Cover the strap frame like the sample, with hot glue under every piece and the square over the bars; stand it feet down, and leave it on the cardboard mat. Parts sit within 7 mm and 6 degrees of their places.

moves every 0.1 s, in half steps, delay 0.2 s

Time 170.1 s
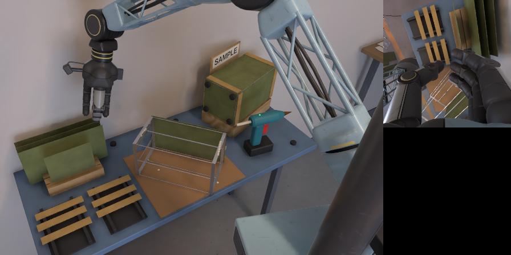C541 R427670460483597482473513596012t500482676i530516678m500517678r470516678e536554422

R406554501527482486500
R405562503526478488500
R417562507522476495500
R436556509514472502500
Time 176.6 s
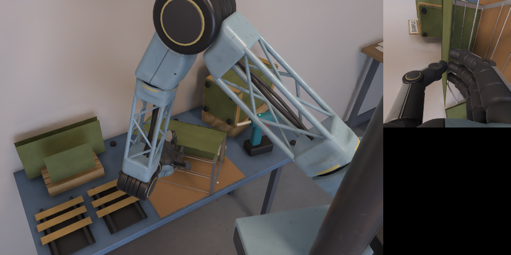C541 R489696455527537589490593465000t500490676i530510678m500510678r470510678e504560393

Ri500501500m500501500r500501500
Rt500498500i500502500m500502500r500502500
Rt500493500i500506500m500506500r500506500
Rt500492500
Rt500495500m500504500r500503500
Rm500501500
Rm500499500
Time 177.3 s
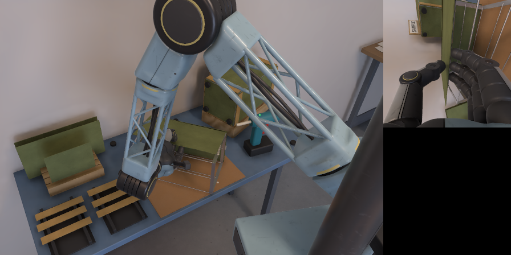C541 R489696456527537589490593465009t500483676i530516678m500516678r470516678e504560394

R501500497i500499500m500499500
R495500480
R487500457
R491514467504500498500
R502532495508500499500
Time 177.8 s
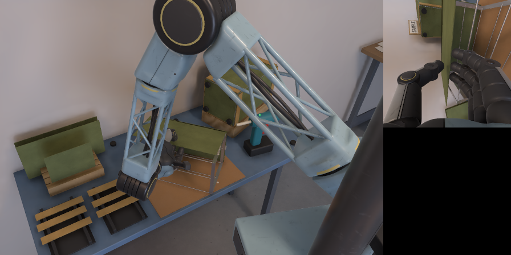C541 R488696454527537589490593465012t500481676i530517678m500517678r470517678e503560393

R504530509508500499500
R502512504
hold
R503500501
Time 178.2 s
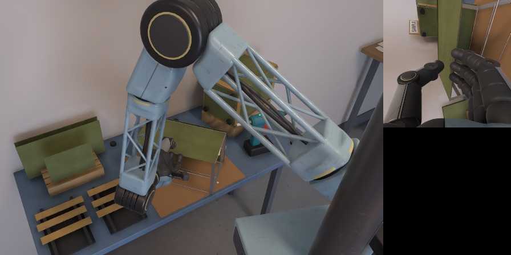C541 R487701451528533590490595469012t500481676i530516678m500516678r470516678e497566391

hold
hold
R496492486
R491482471
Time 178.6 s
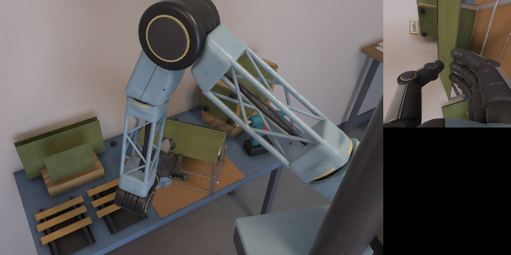C541 R488701450528532590490595469012t500481676i530516678m500516678r470516678e497566391

R485460452e513468475
R483444444501504502500t500499500i500502500m500502500r500502500e516460468
R491450460512526512500t500495500i500505500m500505500r500505500e500486476
R497468484525548522500t500492500i500508500m500508500r500508500
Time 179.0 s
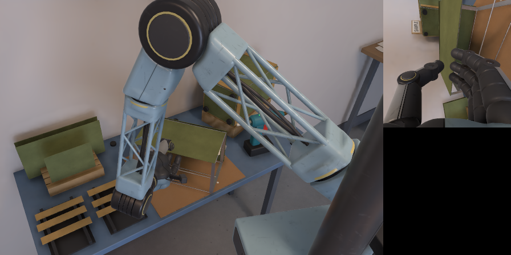C541 R486697445527533590490595469012t500481676i530516678m500516678r470516678e498562388

R500478496529560526500t500489499i500510500m500510500r500510500
R506472495527564532500t500488499i500511500m500511500r500512500
R513462490524564533500t500488500i500512500m500512500r500512500
R519456489518564536500t500488500i500512500m500512500r500512500
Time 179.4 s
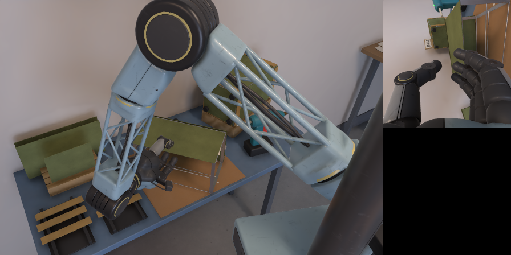C541 R485688439549526583471595488025t500475676i530523678m500523678r470523678e497563385

R526444484514562540500t500488500i500512500m500512500r500512500
R533432481508560542500t500488500i500511500m500511500r500511500
R538428478502554543500
R541430479499548542500
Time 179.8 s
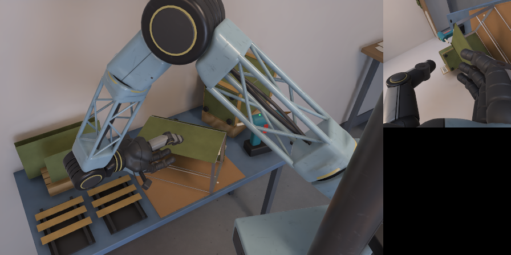C541 R489679435575533558448583520053t500461676i530537678m500537678r470537678e501559387

R543432478497542541500m500502500e607410500
R544434480493534538500
R545436482492530536500
R545438482492528536500
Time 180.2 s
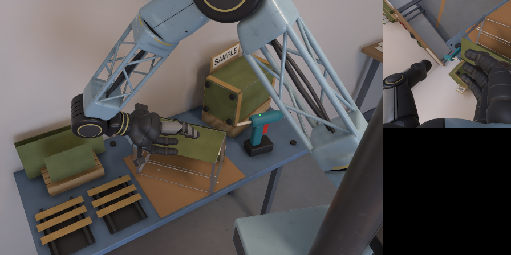C541 R498664430576557531435565540067t500454676i530544678m500544678r470544678e521540387

R547440483491524535500
R549442487489518534500
R550444489487516534500
R552444490487516534500
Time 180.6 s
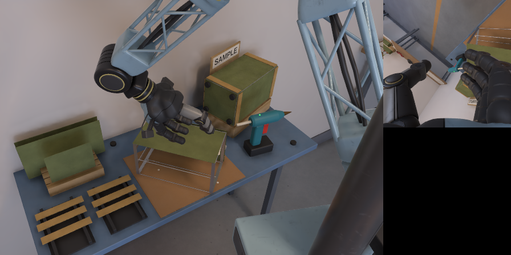C541 R508650425560579512428547551068t500453676i530544678m500545678r470544678e551521378

R558446492485514535500
R558448493483512536500
R562450496482512539500
R574456504476514544500
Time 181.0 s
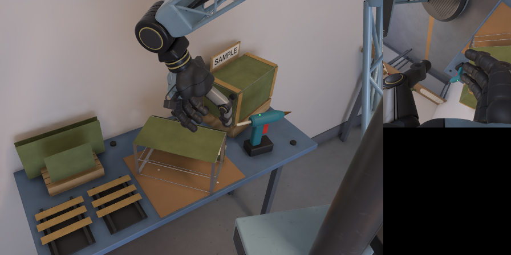C541 R519639422538593498423533554068t500453676i530544678m500545678r470545678e573512363

R589460512472514550500
R595476530470516555500
R597500544469518558500
R591524555472520554500
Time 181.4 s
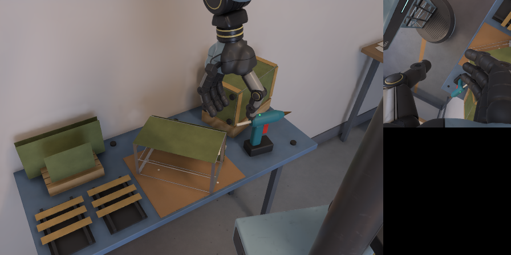C541 R535629423503598479420515558068t500453676i530544678m500545678r470545678e587509350

R578546561479522547500
R569558561484524542500
R560570561489526538500
R554578561492528532500
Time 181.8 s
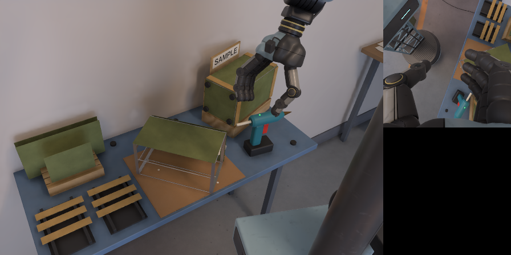C541 R552635435462586465427496569068t500453676i530544678m500545678r470545678e588511368

R548584557498528529500
R541588556503528527500
R539592557504530524500
R535596554506532524500
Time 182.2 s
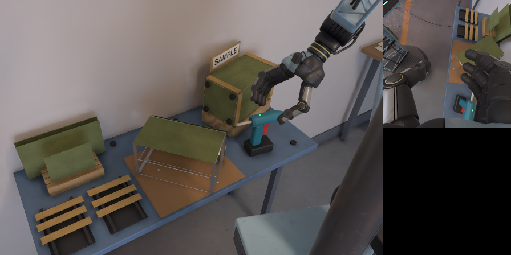C541 R562650447438572470443485581068t500453676i530544678m500545678r470545678e590517388

R531598550511534524500
R529596544512534521500e554568594
R527594540514534520500e556572589
R523592540515534519500
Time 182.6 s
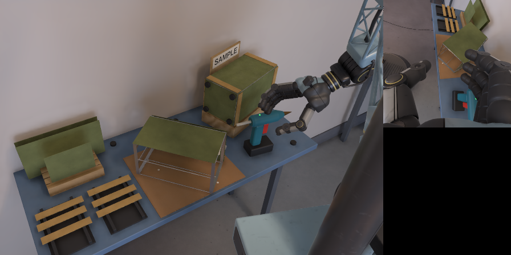C541 R570672461419558492470471591068t500453676i530544678m500545678r470545678e603533417

R519586533514534520500
R517578528514534520500
R513574525514536520500
R512570521512536521500e569598556
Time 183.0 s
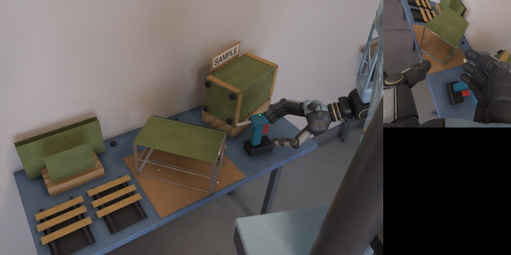C541 R575689469413546515495461592068t500453676i530544678m500545678r470545678e614547430

R508564518510536522500
R507558516508538523500
R505554515506540524500
R503550512502544528500
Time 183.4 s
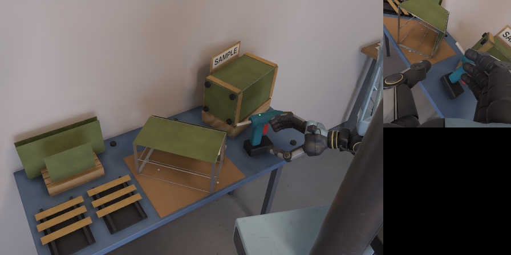C541 R579706475415528545529455584068t500453676i530544678m500545678r470545678e634574445

R499546512500548533500e555624530
R498540510494552536500e543620527
R493532510487556539500e543616513
R491520509480558542500
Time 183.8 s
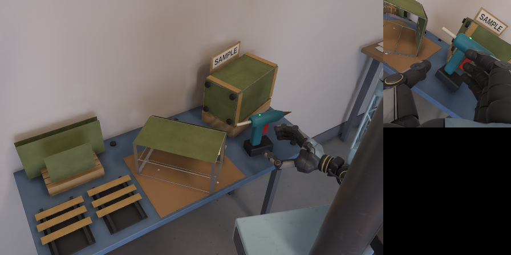C541 R581717479431511572564464568068t500453676i530544678m500545678r470545678e646599451

R489510509476554544500
R488502508482538532500
R490498502491516515500
hold
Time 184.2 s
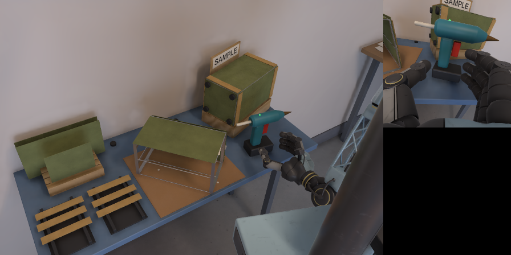C541 R581721481462508592592496539068t500453676i530544678m500545678r470545678e655615450

hold
hold
hold
hold
R496498502
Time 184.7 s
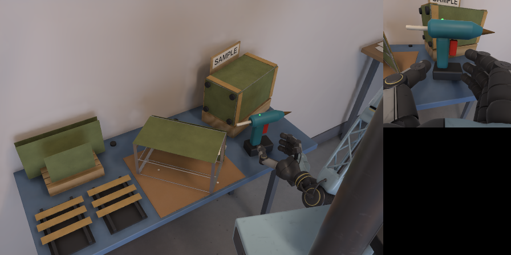C541 R581721481465509593594499535068t500453676i530544678m500545678r470545678e655616450

hold
R498500501
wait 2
R490502526501500502500
R480506553
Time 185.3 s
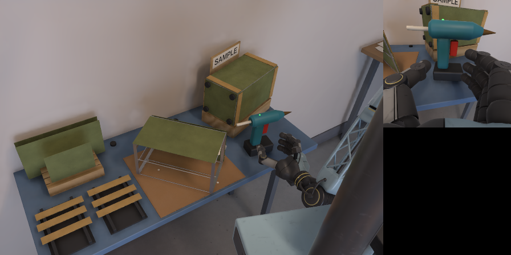C541 R580721482465509593594499535068t500453676i530544678m500545678r470545678e655616450

R475506566
R476506564
R480504553
R485504540
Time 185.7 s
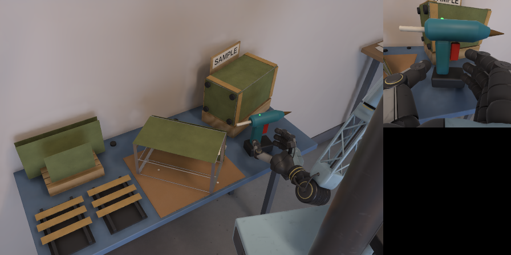C541 R577722491465508593594500535068t500453676i530544678m500545678r470545678e651615452

R492500526
R495500513
R498500505
hold
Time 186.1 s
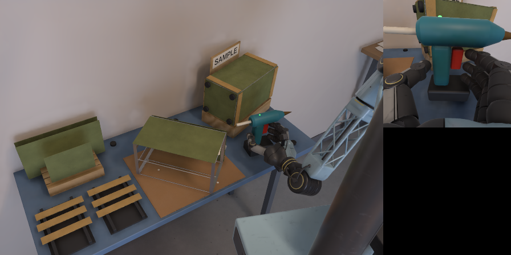C541 R573723500465508593594500535068t500453676i530544678m500545678r470545678e647614454

R500500500t500502500i500498500m500498500r500498500
Rt500505500i500495500m500495500r500495500
Rr500495500
Rt500505500i500495500m500495500r500495500
Rt500505500i500495500m500495500r500495500
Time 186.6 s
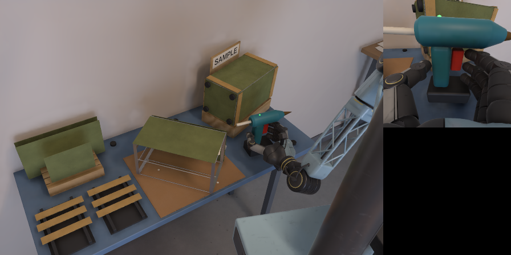C541 R573723501465508593594500535064t500455676i530542678m500542678r470542678e647614454

Rt500499500i500499500m500499500r500495500
Rt500499500r500495500
Rm500501500r500495500
Rr500494500
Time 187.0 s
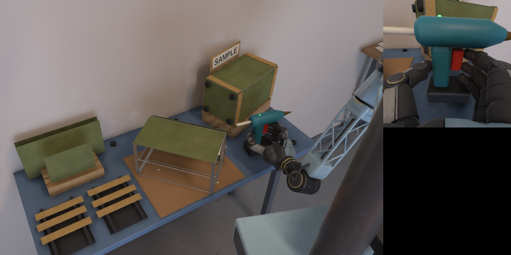C541 R573723501465508593594500535060t500457676i530540678m500540678r470537678e647614454

Rr500494500
Rr500494500
Rr500494500
Rr500494500
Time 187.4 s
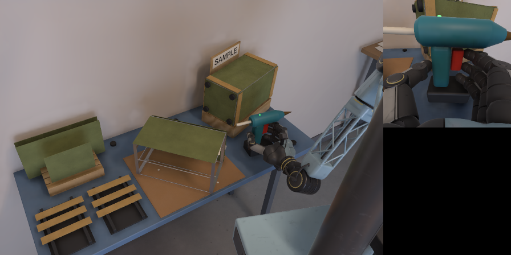C541 R573723501465508593594500535061t500456676i530540678m500541678r470531678e647614454

Rr500494500
Rr500494500
Rr500494500
Rr500494500
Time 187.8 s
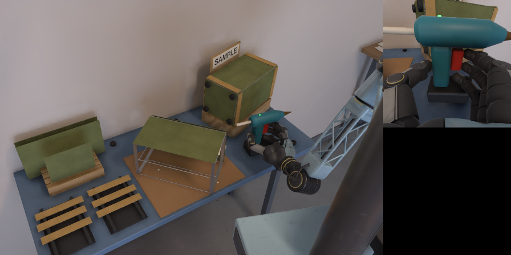C541 R573723501465508593594500535061t500456676i530540678m500541678r470524678e647614454

Rr500494500
Rr500494500
Rr500494500
Rt500502500i500499500m500499500r500499499
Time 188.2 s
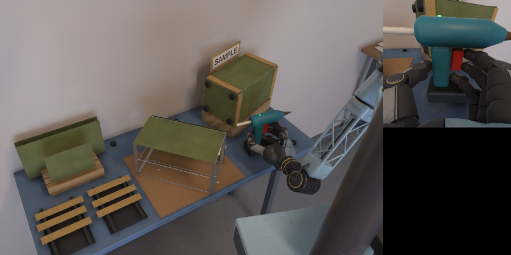C541 R573723501465508593594500535061t500456676i530540678m500541678r470517678e647614454

Rt500506499i500497499m500497499r500498498
Rt500510498i500495499m500495499r500496497
Rt500511498i500494499m500495499r500494498
hold
Rm500495499r500494498
Rm500495500r500493498
hold
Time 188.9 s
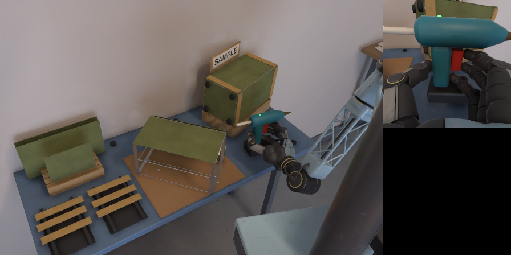C541 R573723501465508593594500535057t500458676i530538678m500538677r470515678e647614454

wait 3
R502500499
hold
hold
R502484499
R502470499501498502500
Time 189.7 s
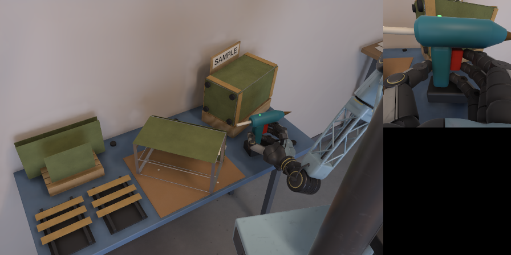C541 R573723501465508593594500535056t500458676i530538678m500538678r470515678e647614454

R503466497509480500500e491460495
R505474491517458499500e491468495
R509482485517446499500
R513490475512442497500
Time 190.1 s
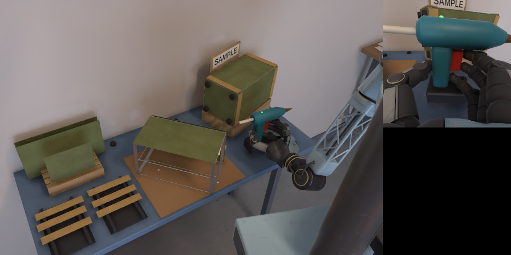C541 R573718500456505590590498544056t500458676i530538678m500537678r470514678e647609453

R511490460504438494500
R507486448492436493500
R505468443481442491500e482418480
R497450440471450489500e494394459
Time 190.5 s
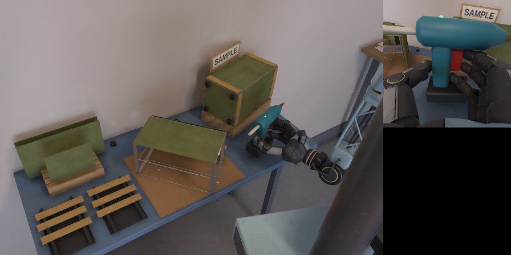C541 R574716493422502563562493578056t500458676i530538678m500537678r470514678e647601451

R487434442464456488500e492384449
R474422448458464490500e493384440
R462414456456472491500e496390432
R451408460455476492500e476394436
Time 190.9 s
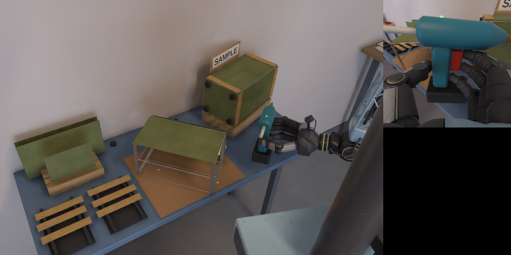C541 R573705480406519530532510594056t500458676i530538678m500537678r470514678e644581444

R442402465453480493500e438396451
R425400470451484494500
R412400474449488494500
R400408477450490496500
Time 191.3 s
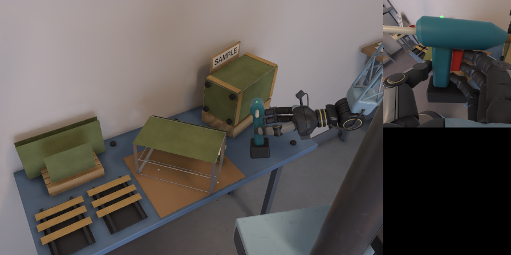C541 R559684470405532504519545587055t500459676i530538678m500538678r470515678e633553429

R391416483452494500500
R384428487452496502500
R381438488452498502500
R374452489453502504500
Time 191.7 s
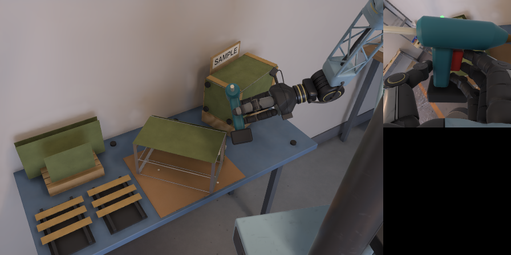C541 R536666466406532487516573566055t500460676i530538678m500538678r470516679e615541423

R369464491456504505500
R368478494457506506500
R367488497459508507500
R367500497462510508500
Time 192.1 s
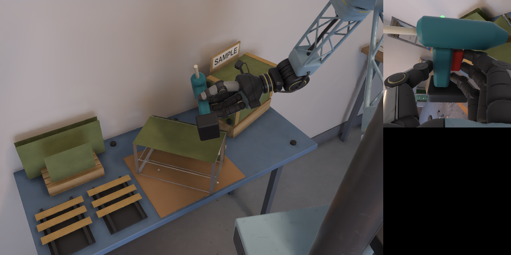C541 R508658464405524479515591538055t500460675i530538678m500538678r470516679e602541427

R367512497463512510500t500507499i500494500m500496499r500491497e448550554
R375524495464514512500e450562560
R386532496468516512500e457570559
R411536496473520512500e467572554
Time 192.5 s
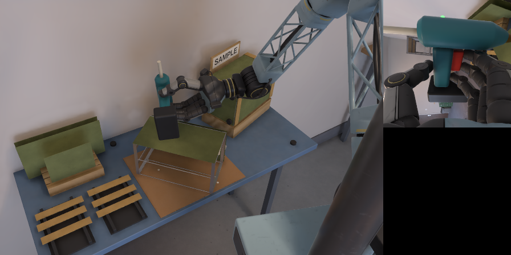C541 R482659463403513480511599513055t500460675i530539678m500538678r470516679e594548435

R437538496477522513500e478570549
R466528498484518509500e490552535
R489512500e496524515
hold
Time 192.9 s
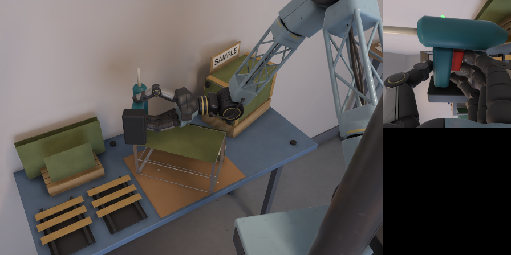C541 R463667462400501492501600492055t500461676i530539679m500538678r470516679e586565448

hold
hold
R502498499498500501500
R502500499t500510498i500492498m500493498r500489495
R505506502t500519495i500487497m500488497r500484493
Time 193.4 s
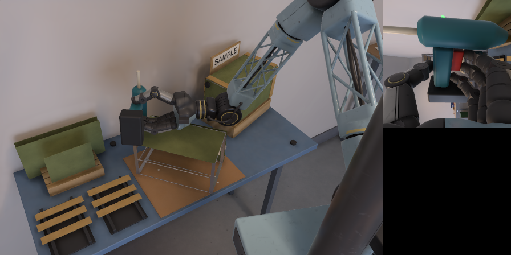C541 R463668462400501493501600491055t500461676i530539679m500538678r470516679e586566448

R509512509t500524493i500485496m500486496r500482492
R514508527t500526493i500484497m500486497r500480492
R515500544r500478491
R517496552i500487498r500476491
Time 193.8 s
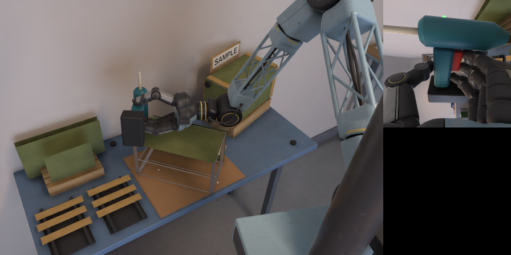C541 R465670464400500493501600491048t500463675i530535677m500534677r470517679e587568450

R517496552i500489498r500475490
R516498550
R516498545
R510498526
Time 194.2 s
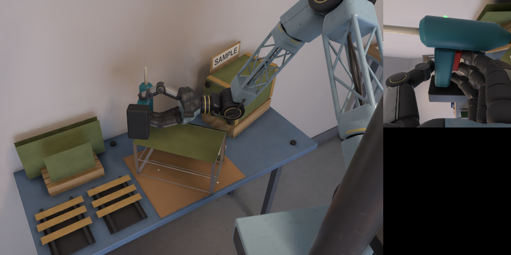C541 R468670473400500493501600491045t500464675i530533677m500533677r470518679e589569451

hold
hold
hold
hold
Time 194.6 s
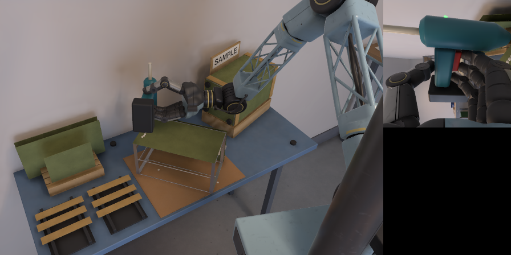C541 R470670479400500493501600491045t500464675i530533677m500533677r470518679e590571451

R500496500t500518495i500491498m500493498r500481493
R500492500t500514497i500493499m500495499r500483494
R500478500t500512497i500494499m500496499r500484494
R506466499503502501500t500510498i500495499m500496499r500485495
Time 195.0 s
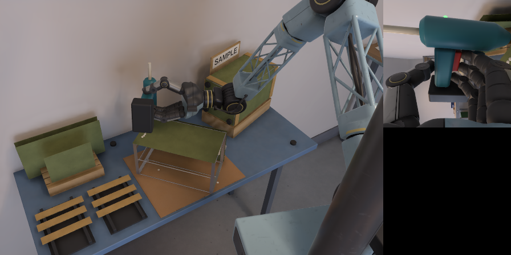C541 R470669479400500493501600491047t500464675i530534678m500534677r470518679e590570451

R531460510518508496500t500509498m500496499r500486495e512450468
R562462525533516491500t500508499r500485495e523434454
R594466534541518488500i500493499
R619474534544518485500t500508498m500495499r500484494
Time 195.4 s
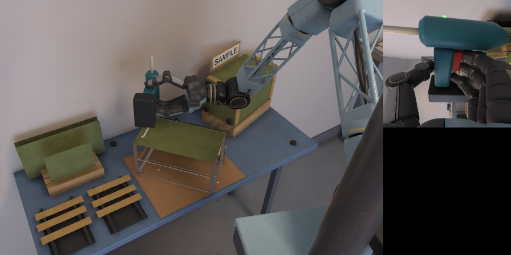C541 R476662482400504500504600504051t500462676i530537678m500536678r470517679e593561445

R642482537547518483500i500494499
R656490535552516483500r500486495
R663504531554518482500t500509498m500496499
R664516529555520482500r500487495e552480470
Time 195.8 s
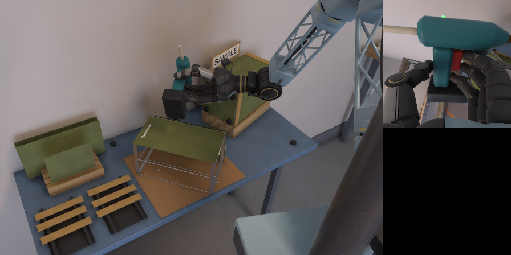C541 R505659490402513517518591537053t500460676i530537678m500536678r470516679e605548433

R660530524555522482500
R655544522555524480500
R644558518552528479500
R631566513548530480500
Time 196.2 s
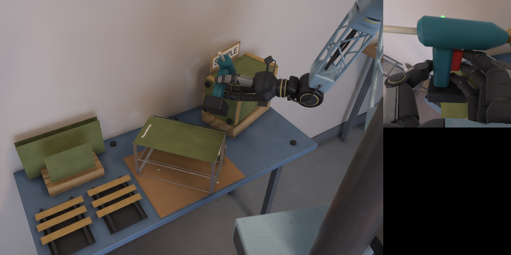C541 R536664496408516536536569563053t500460676i530537678m500537678r470515679e614545429

R610578510544534480500
R591588507539538480500
R572592505534540478500
R549594502526540480500
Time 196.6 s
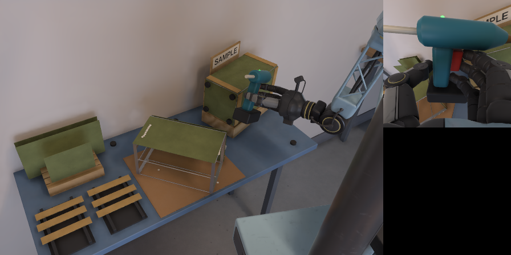C541 R565681500424511564564533569054t500460676i530537678m500536678r470515678e630560437

R531594501521540479500i500494499r500489496
R514594498517538479500
R501590497513538481500
R492580497509532485500
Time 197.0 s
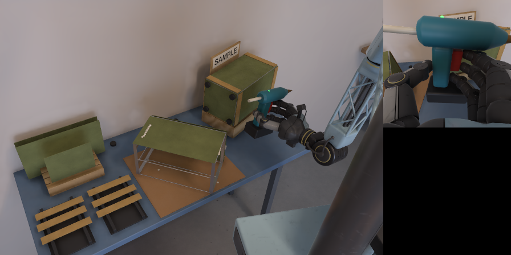C541 R574701501447509585585510552054t500459676i530537678m500536678r470514678e633582449

R487568499504524489500
R491552500502514495500
R495542498
R497534499
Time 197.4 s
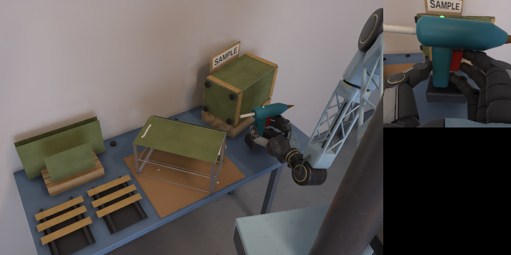C541 R574715501464508593593501536054t500459676i530537678m500536678r470514678e630598457

R497528499500500500500t500509499i500495499m500497500r500492497
R499518498t500503500i500498500m500499500r500497499
R502508499t500500499i500501500m500501500r500501500
Rt500501500
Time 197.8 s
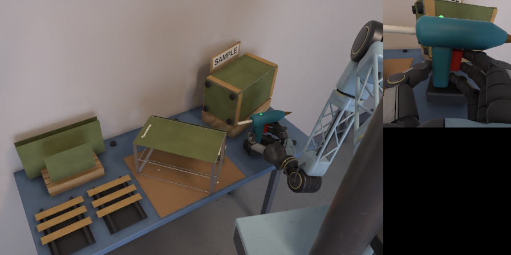C541 R573722501464508593593501536056t500458676i530537678m500537678r470514678e629607460

Rt500501500i500501500r500501500
Rt500501500i500501500m500501500r500501500
Rt500499500i500503500m500502500r500503500
Rt500495500i500506500m500506500r500508500
R500502500t500490500i500509500m500510500r500514500
